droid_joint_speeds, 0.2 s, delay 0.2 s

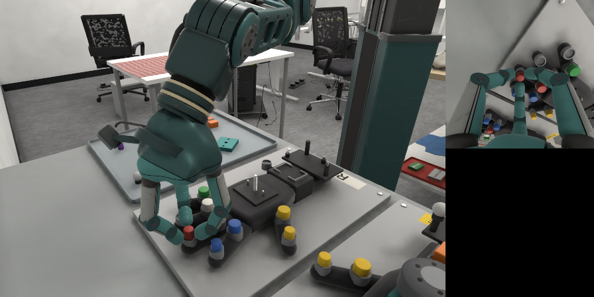R joints -71 46 46 -16 -55 -154, 299 556 60, -1 0 -100, -64 -77 0, 19, tips 0 -18 153, 16 9 152, -15 9 152. Torso joints 717. Base. Camera 211 845 332, 12 -88 -47, -99 -12 -3

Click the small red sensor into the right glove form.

[0.00, 0.00, 0.00, 0.00, 0.00, 0.00, 0.87, 0.000, 0.000, 0.000, 0.000, 0.000, 0.000, 0.000, 0.000, 0.000, 0.000, 0.000, 0.000, 0.00]
